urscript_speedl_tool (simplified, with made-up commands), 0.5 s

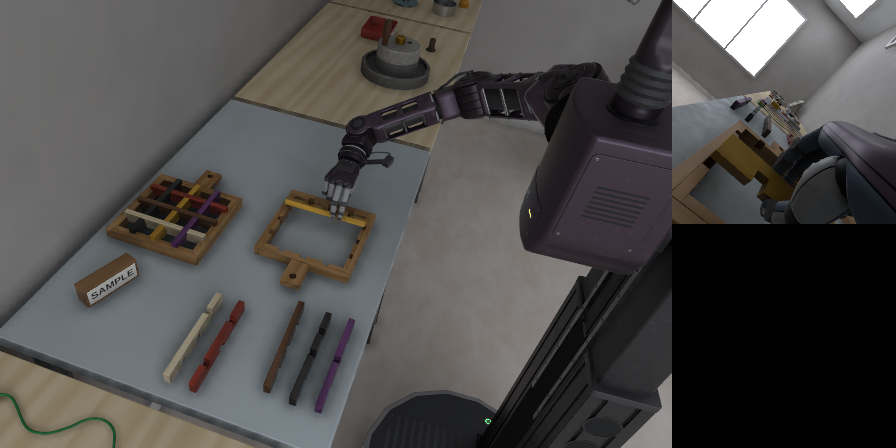R 85 758 875, -16 86 -49, -27 -51 -81, 19, tips 13 24 104, 20 56 105, 5 55 105, -8 33 49, -17 31 48. Base. Camera 1653, 7 67 74, 99 -10 0

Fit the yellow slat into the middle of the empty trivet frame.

speedl(in_tool([0.001, 0.026, -0.046, 0.00, 0.00, 0.00]), a=5)
rq_move(241)
set_thumb([0.000, 0.000, 0.000])
set_index([0.000, 0.000, 0.000])
set_middle([0.000, 0.000, 0.000])
set_ring([0.000, 0.000, 0.000])
set_little([0.000, 0.000, 0.000])
set_base([0.000, 0.000, 0.000])
